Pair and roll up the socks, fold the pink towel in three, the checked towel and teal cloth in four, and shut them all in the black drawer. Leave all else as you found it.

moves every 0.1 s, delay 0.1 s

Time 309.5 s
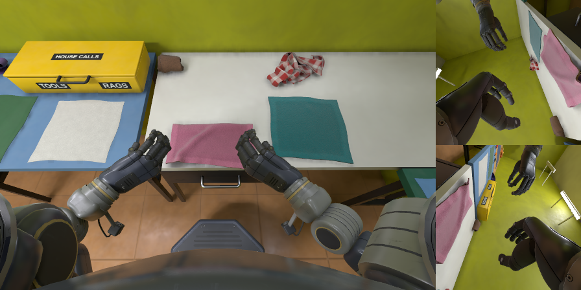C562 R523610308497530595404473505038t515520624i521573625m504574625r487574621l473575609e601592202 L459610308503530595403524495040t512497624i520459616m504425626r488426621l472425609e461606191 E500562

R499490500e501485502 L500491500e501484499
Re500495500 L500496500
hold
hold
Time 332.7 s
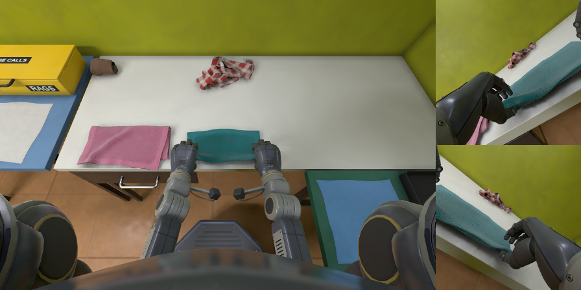C562 R533658323498587550496450586031t515524624i521570625m504570625r488567622l472569610e537614199 L478658324503587550495550413031t515476624i521430625m504430625r488433622l472430610e460615200 E500562

Ri500499500 Lr500497500
Ll501499500
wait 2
R500496497498500500500 L500497498499500500500
R500492496496500500500 L499493496497500501500
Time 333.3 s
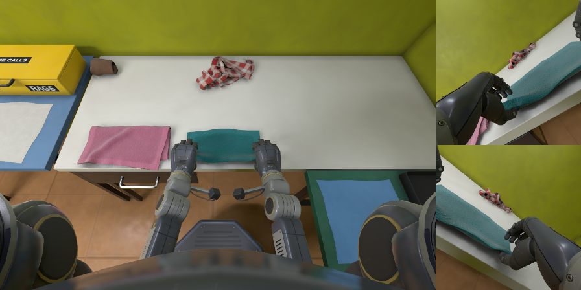C562 R533658323498587550496450586031t515524624i521569625m504570625r487570622l472572609e537614199 L478658324503587550495550413030t515476624i521430626m504431625r488430622l473428610e460615200 E500562

R500487496494500500500 L499487496494499501500
R500484497493500499500 L499483497492499500500
R502484500492500499500e495504507 L498484500492500500500
R503486502492500500500 L497486502493501501500
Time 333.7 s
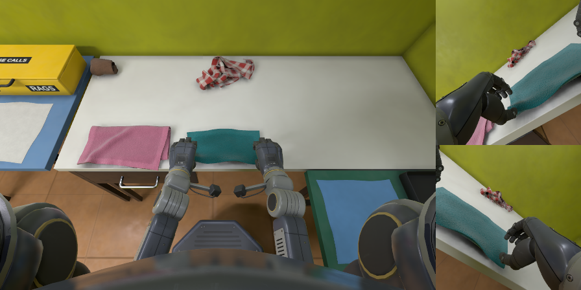C562 R533653321499591541496459591031t515524624i521569625m504570625r487570622l472572609e533614200 L478653322503591541495541409030t515476624i521430626m504431625r488430622l473428610e452618203 E500562

R503489503495500500500 L497489503494500501500
R503492502497500500500e504507507 L498493502496500500500
R502496501 L499496501
hold
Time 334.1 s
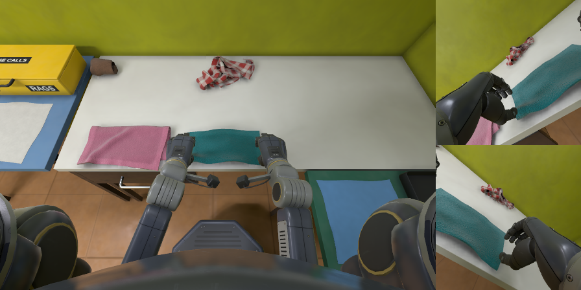C562 R534649322499594535496465594031t515524624i521569625m504570625r487570622l472572609e534616203 L477649323502594535495535406030t515476624i521430626m504431625r488430622l473428610e450621207 E500562

hold
hold
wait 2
L501501499
hold
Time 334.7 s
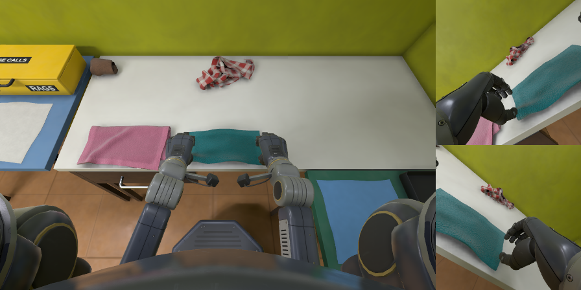C562 R535649322499594534496466594031t515524624i521569625m504570625r487570622l472572609e534616203 L477648323502594534494535406030t515476624i521430626m504431625r488430622l473428610e450621207 E500562

hold
hold
B504500500
B515500500
B530500499
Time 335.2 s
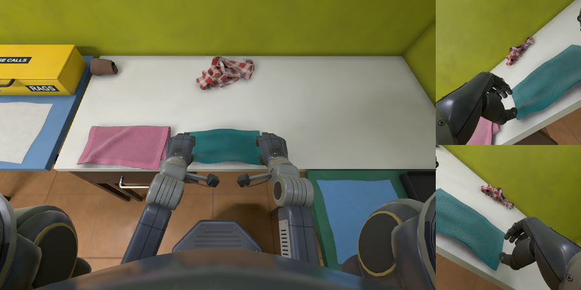C562 R535648322499594535496465594031t515524624i521569625m504570625r487570622l472572609e534617204 L477649323502594535494535406030t515476624i521430626m504431625r488430622l473428610e450621208 E500562

R500502504499500500500 B543500499
B549499499
B549499500
B542499500
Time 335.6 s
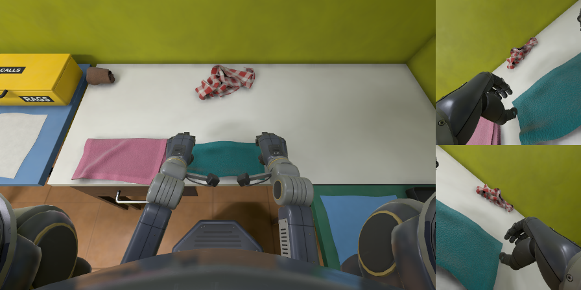C562 R535649322499594534496466594031t515524624i521569625m504570625r487570622l472572609e535617205 L477649323502594534494534406030t515476624i521430626m504431625r488430622l473428610e450621209 E500562

B529500500
B513500499
hold
hold
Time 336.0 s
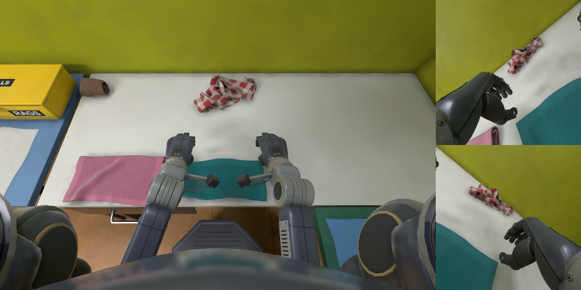C562 R535649321498594534496466594031t515524624i521569625m504570625r487570622l472572609e534616200 L477649321502594534494534406030t515476624i521430626m504431625r488430622l473428610e450620204 E500562

R500499499 L500499499
hold
hold
hold
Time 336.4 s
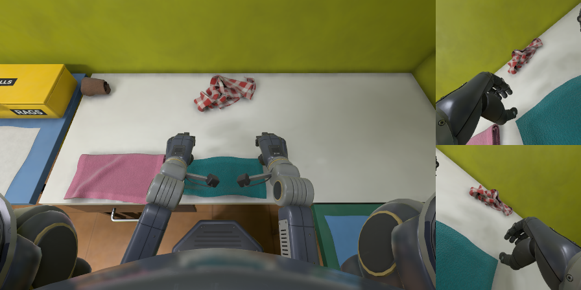C562 R534648322499594534496466594031t515524624i521569625m504570625r487570622l472572609e534617204 L477649323502594535494535406030t515476624i521430626m504431625r488430622l473428610e450621208 E500562

hold
hold
R501496506499499500500t500493500i500507500m500507500r500507500l500508500 L499495507499501500500t500507500i500493500m500493500r500493500l500493500
R502491516497498500500 L497490516497501500500
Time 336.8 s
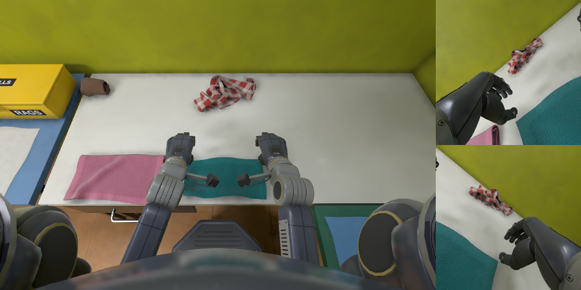C562 R534648322498594534496466594031t515524624i521570625m504570625r487570622l472572609e535618205 L477649323502594534494534406031t515476624i521430626m504430625r488430622l473428610e449622209 E500562

R503486528494498500500i500506500 L496484528494502501500m500494500r500494500
R504484536492497499500 L496480536492503501500
R505484540492496499500 L495480539491504501500l500499500
R505485540492496499500 L495482539491504501500
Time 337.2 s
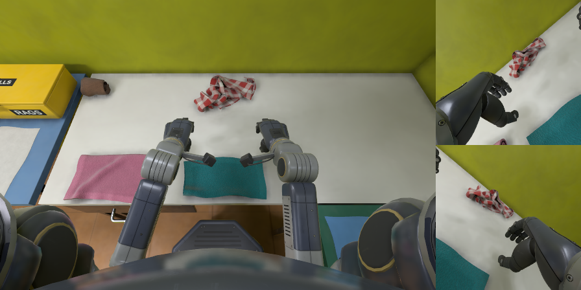C562 R536643333498596527492473596044t515517624i521577625m504577625r487577622l472579609e541628222 L475642334502596527491527404044t515483624i521424626m504423625r487423622l473421610e447630227 E500562

R505488539492496499500 L495484538492503501500
R505491539493497499500 L494487538493503501500
R506493540494497499500 L493489538494503501500
R506495540496497499500 L493491539496503500500
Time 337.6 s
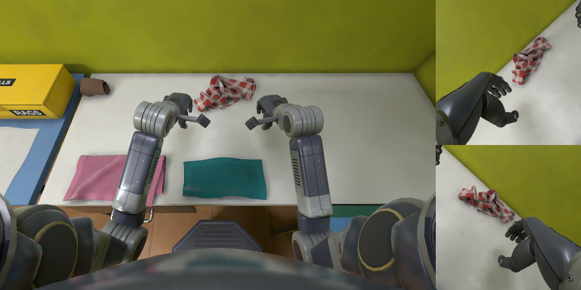C562 R538639350498599514487486598045t515517624i521577625m504577625r487577622l472579609e558632252 L473636350502599514486514402044t515483624i521424626m504423625r487423622l473421610e442631257 E500562

R506496541497498500500 L495493538497504500500
R506497541496498500500 L495494538497504501500
R507497541496498499500 L495494538496504501500
R507497541497498499500e512477540 L494495538496504501500
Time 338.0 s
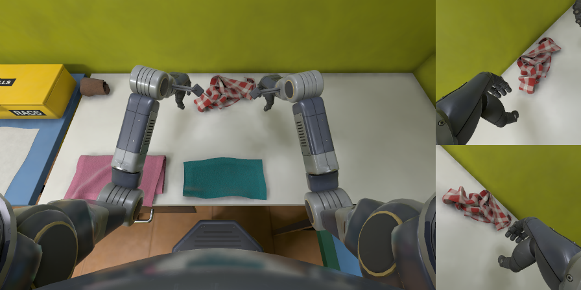C562 R541637370499600505482494598045t515517624i521577625m504577625r487577622l472579609e568623278 L471633369501600506479506402045t515483624i521424626m504423625r487423622l473421610e439623281 E500562

R506498537498498500500 L495496535497503501500
R505498532498499500500 L496497529498502500500
R504498523498499499500 L497498520499502500500
R502498514 L497499513
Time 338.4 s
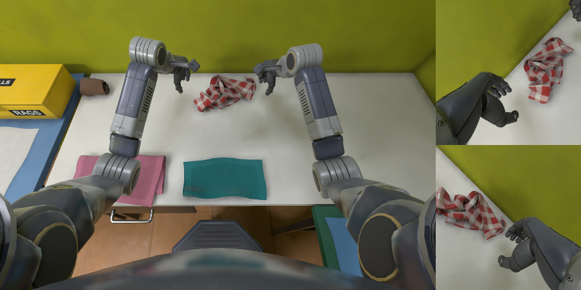C562 R544637385500600500480499598045t515517624i521577625m504577625r487577622l472579609e570613291 L469632383500600501475501403045t515483624i521424626m504423625r487423622l473421610e438615293 E500562

R501499506 L498499506500500500500
L500499500500500500500
hold
hold
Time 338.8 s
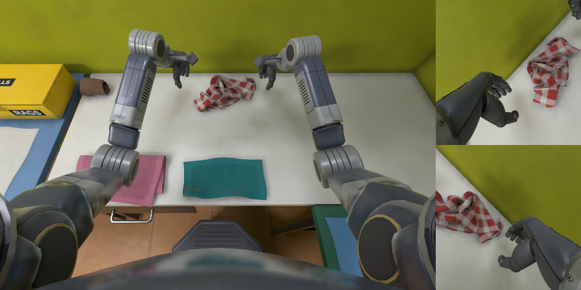C562 R544637388500600500480500598045t515517624i521577625m504577625r487577622l472579609e570612292 L468632386500600500474500403045t515483624i521424626m504423625r487423622l473421610e438614294 E500562

hold
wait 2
R500499498
hold
hold
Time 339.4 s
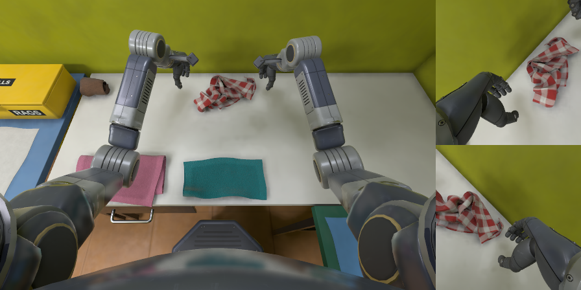C562 R544637388500600500480500598045t515517624i521577625m504577625r487577622l472579609e570613292 L468632386500600500474500403045t515483624i521424626m504423625r487423622l473421610e438614294 E500562

R500500499
hold
Lt500501500i500498500m500501500
R500499499 Lt500507501i499491501m500509497r500506498l500501500
Lt500517502i497481501m501525480r501522488l502516497
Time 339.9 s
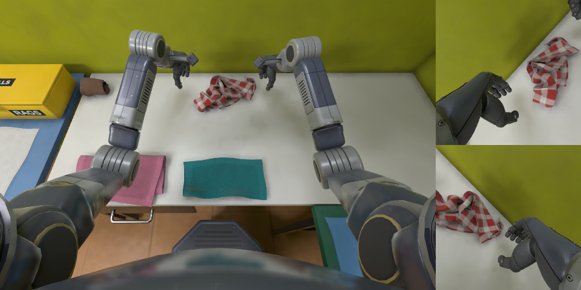C562 R544637388500600500480500598045t515517624i521577625m504577625r487577622l472579609e570613292 L468632386500600500474500403045t515484624i521422626m504424625r487423621l473421610e438614294 E500562

Lt500524499i495479499m502531460r502534468l506535482
Lt500521498i495481497m501519461r502528453l506537460
Lm501506473r502514463l503522458
Lr501503482l501505474
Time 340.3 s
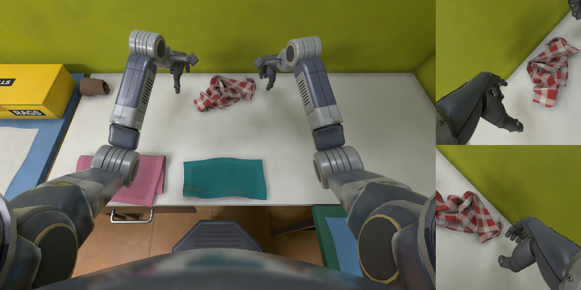C562 R544637388500600500480500598045t515517624i521577625m504577625r487577622l472579609e570613292 L468632386500600500474500403069t515510623i515396624m506455580r490460574l479463572e438614294 E500562

Lm501501494l500499489
Lr500500498
L500499499t500492502i500508502r500499496l500499497
L503499497501503501500t500482502i500518502
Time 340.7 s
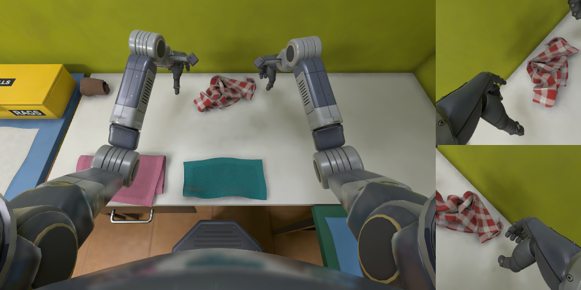C562 R544637388500600500480500598045t515517624i521577625m504577625r487577622l472579609e570613292 L468632386500600500474500403069t515510623i515396624m507456574r490461568l478461561e438614294 E500562

L508500493501506503500
L514501489502509504500t500489500i500511500
L520501487503512505500t500490500i500511500
L523503486503513506500t500489500i500511500
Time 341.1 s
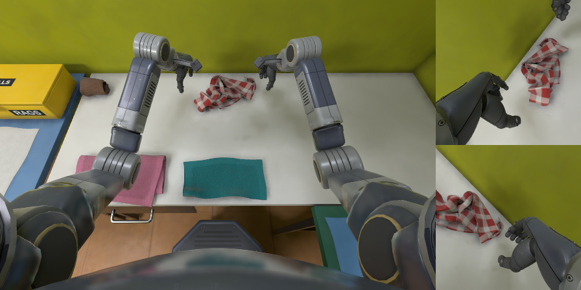C562 R544637388500600500480500598045t515517624i521577625m504577625r487577622l472579609e570613292 L474632382495600504461501408041t515492625i515416626m507456574r490460566l479461560e439615292 E500562

L523504487504514507500t500489500i500511500
L524505489504514507500t500491500i500505500
L525507491503514506500t500501500i500503500
L525507493503514506500t501490498i501515497m500500498r500500498l500500498e502498502
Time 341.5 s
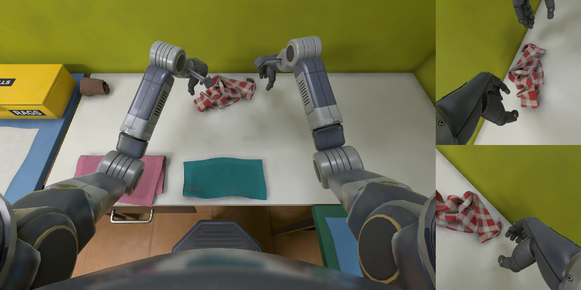C562 R544637388500600500480500598045t515517624i521577625m504577625r487577622l472579609e570613292 L484635378486598511443501418025t515481625i515425626m507456574r490460566l479461560e441617291 E500562

L525508495504514506500t500499500i500502500m499500500r499500500l501500500e502497503
L526510497505513505500t501487498i501511498m500500499r500500499l500500499
L527513497506513505500t500502500i500494501m500500501r500500501l500500501
L527518498507513505500m500500501
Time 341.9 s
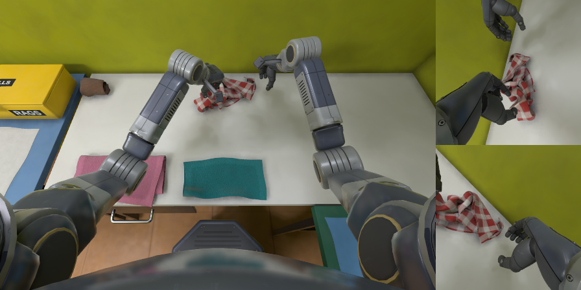C562 R544637388500600500480500598045t515517624i521577625m504577625r487577622l472579609e570613292 L494639377481596520429501430013t515474624i516435624m506456573r490460565l479461559e441617291 E500562

L528522499507513504500i499493501
L526523499506512503500
L523521499506511503500
L517516500505508502500
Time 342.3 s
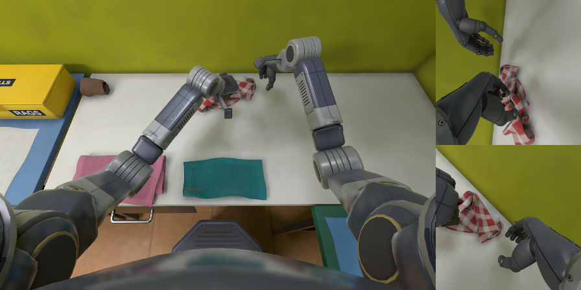C562 R544637388500600500480500598045t515517624i521577625m504577625r487577622l472579609e570613292 L507649377480592534416502446021t515479624i515428625m506456574r490460566l478461560e445618290 E500562

L511510500503505501500
L505505500
hold
L500499499500500500500
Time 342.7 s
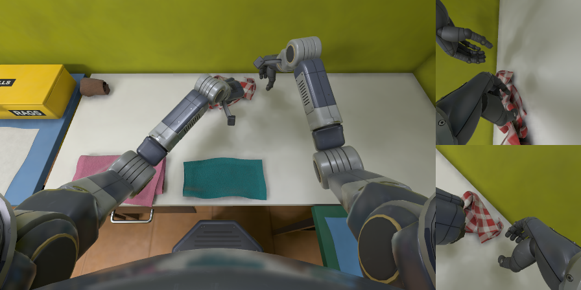C562 R544637388500600500480500598045t515517624i521577625m504577625r487577622l472579609e570613292 L510653378480591537413502450022t515479624i515428625m506456574r490460566l478461560e446617290 E500562

hold
hold
L499502500
L498505501
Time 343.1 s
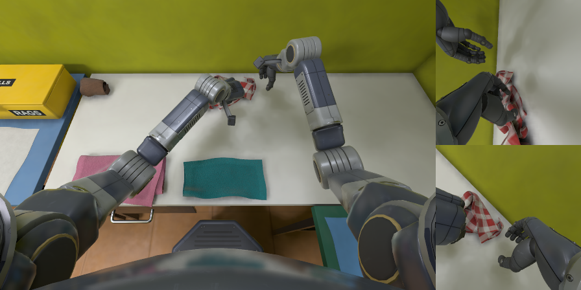C562 R544637388500600500480500598045t515517624i521577625m504577625r487577622l472579609e570613292 L510653378480591537413502450022t515479624i515428625m506456574r490460566l478461560e446617290 E500562

L497508502
L497511503
L497513504
L497513505
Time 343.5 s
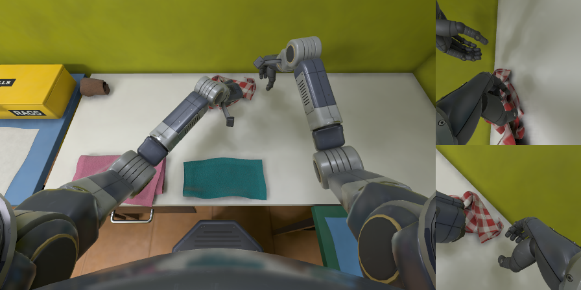C562 R544637388500600500480500598045t515517624i521577625m504577625r487577622l472579609e570613292 L509658380480591537413501450022t515479624i515428625m506456574r490460566l478461560e446617290 E500562

L497512504
L497510503
L497507502
L498505501
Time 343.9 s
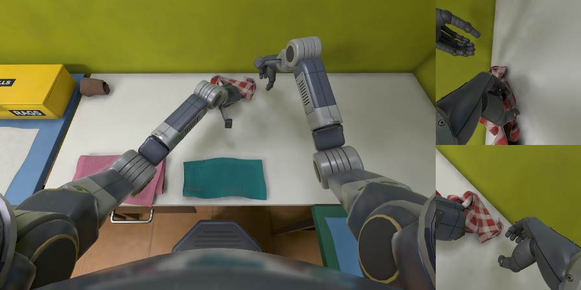C562 R544637388500600500480500598045t515517624i521577625m504577625r487577622l472579609e570613292 L508662382480591537413502450022t515479624i515428625m506456574r490460566l478461560e447617291 E500562

hold
hold
hold
Lt501495501i500505500
hold
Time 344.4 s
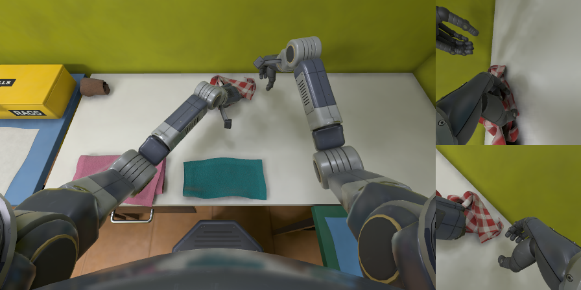C562 R544637388500600500480500598045t515517624i521577625m504577625r487577622l472579609e570613292 L508663382480591537413502450021t514479624i515429626m506456574r490460566l478461560e447617291 E500562

Li500505500
Lt501494500i500505500
Lt501493500i500505500
Lt501493500i500506500
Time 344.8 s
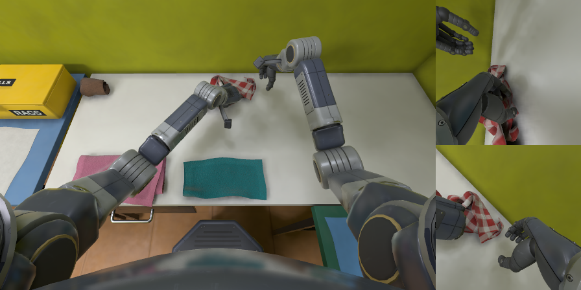C562 R544637388500600500480500598045t515517624i521577625m504577625r487577622l472579609e570613292 L508663382480591537413502450012t513473625i515435626m506456574r490460566l478461560e447617291 E500562

Lt501493500i500506500
Lt502493499i501506500
Lt502493499i501506500
Lt501493500i501507500
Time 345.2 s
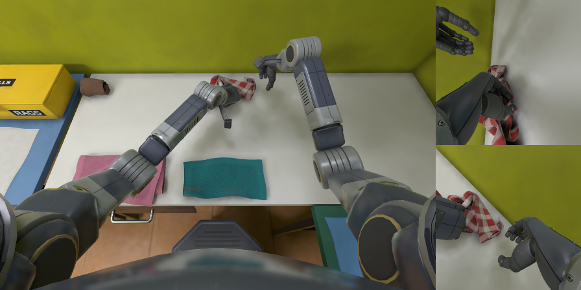C562 R544637388500600500480500598045t515517624i521577625m504577625r487577622l472579609e570613292 L508663382480591538413502450001t514465624i516441626m506456574r490460566l478461560e447617291 E500562

Li501507499
Lt500495500i501508499
Lt500493499i501508498
Lt501492499
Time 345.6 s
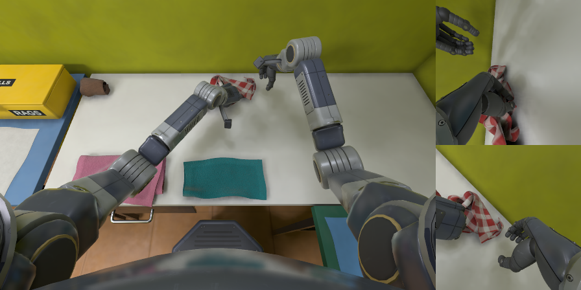C562 R544637388500600500480500598045t515517624i521577625m504577625r487577622l472579609e570613292 L508663382480591538413502450000t514461625i516446626m506456574r490460566l478461560e447617291 E500562

Lt501494499i501503499
Lt502485494i503516494m500500499r500500499l501500499
Lt504473488i506529487m500500497r500500497l501500497
Lt505463480i508538478
Lm500500497r500500497l501500497
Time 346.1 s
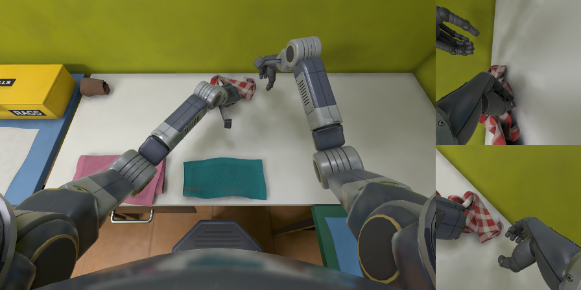C562 R544637388500600500480500598045t515517624i521577625m504577625r487577622l472579609e570613292 L508663382480591538413502450000t515460625i516447626m506456572r490460564l479461558e447617291 E500562

Lm500500497r500500497l501500497
Li508536479m500500497r500500497
Lm500500497r500500497l500500498
Lm500500497r500500497l500500498
L499500498m500500497l500499498
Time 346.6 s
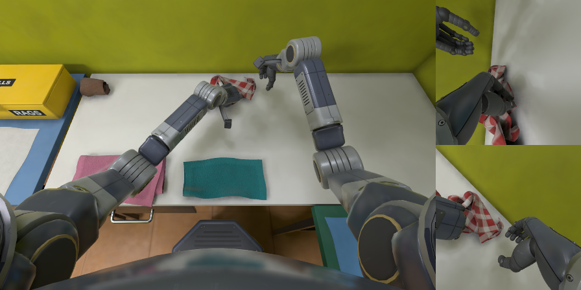C562 R544637388500600500480500598045t515517624i521577625m504577625r487577622l472579609e570613292 L508663382480591538413502450000t515460625i516447626m506456568r490460560l479461554e447617291 E500562

L499496498m500500497r500499498
L499493496t504465482i507534481m500500497l500499499
L499491493t503473488i505527487r500499498l500499499
L499492489t502481493i503519493m500499498l500499498
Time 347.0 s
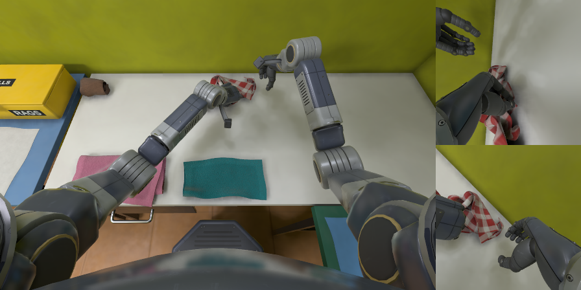C562 R544637388500600500480500598045t515517624i521577625m504577625r487577622l472579609e570613292 L508661381480591537413502450000t515460625i516447626m506456564r491460558l479460552e446618290 E500562

L498494487r499499499l500499499
L497495486r499498499
L496497485
L496498486t500480492
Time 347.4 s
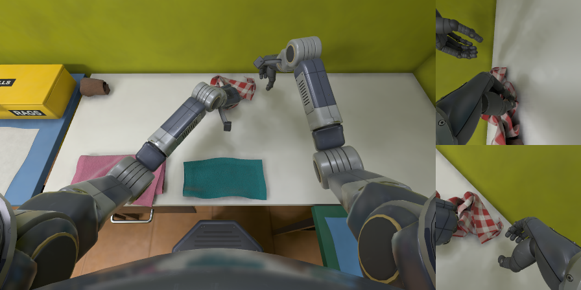C562 R544637388500600500480500598045t515517624i521577625m504577625r487577622l472579609e570613292 L507659376480591538413502450000t517461625i520448626m506455562r490458556l478458551e444621285 E500562

L497499489r500499500
L498500494
L499500497
hold
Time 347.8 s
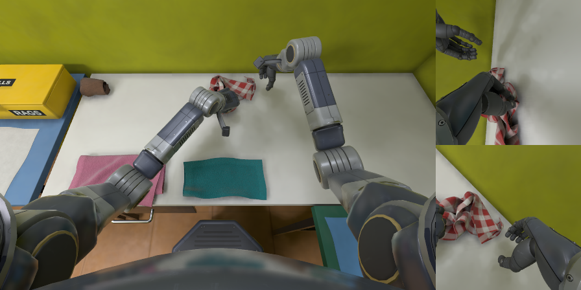C562 R544637388500600500480500598045t515517624i521577625m504577625r487577622l472579609e570613292 L506659372480591537413502450000t517461625i520448626m506455562r490457556l478458551e443622283 E500562

L500499499
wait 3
L499499499
hold
hold
L498499494500499499500
L496498489500497499500t500482493i500517493
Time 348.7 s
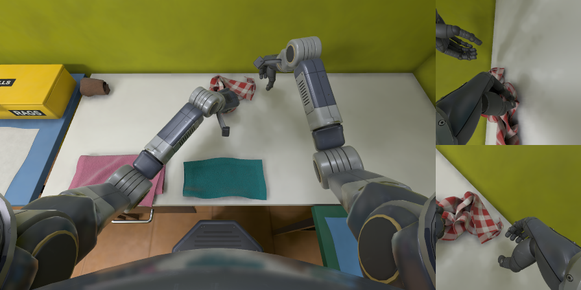C562 R544637388500600500480500598045t515517624i521577625m504577625r487577622l472579609e570613292 L506659372480591537413502450000t517461625i520448626m506455562r490457556l478458551e443622283 E500562

L493497483499496498500t500483494i500516494
L491496478499495497500t500484494i500515494
L490497477499494496500t500484495i500514495
L489498477498493497500t500485495
